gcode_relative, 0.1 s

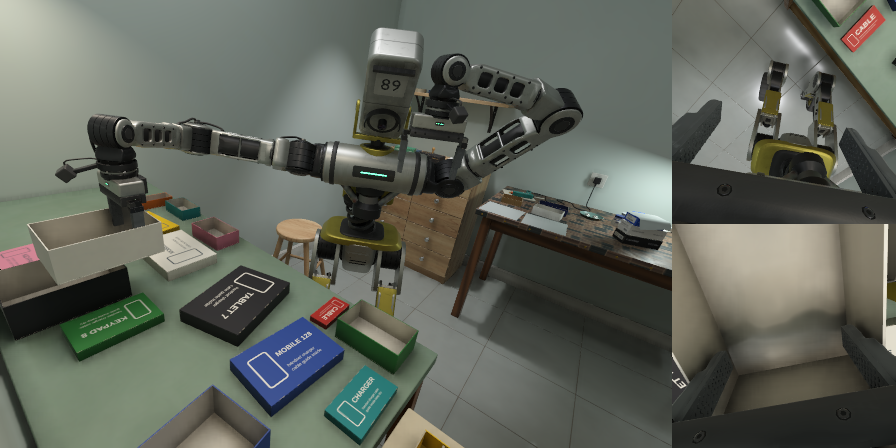R 411 -523 172, 1 0 -100, -53 -85 0, 102. L 256 113 354, 0 0 -100, 0 -100 0, 110. Base. Camera 1002 -35 526, -91 -5 -41, -11 99 11

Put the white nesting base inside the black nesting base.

T1 G91 G1 X3.1 Y-15.7 Z-5.6 A0.0 B0.0 C0.0 S105.0
